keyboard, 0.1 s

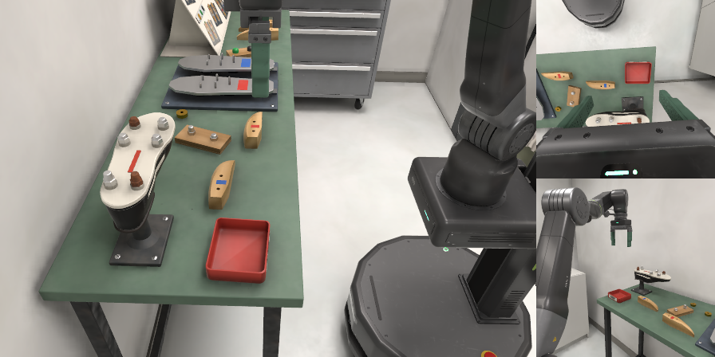R -6 257 533, 0 100 0, 1 0 -100, 110. Base. Camera 595, 1 65 76, 100 -2 0

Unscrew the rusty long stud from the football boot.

B 27 1 -0.4
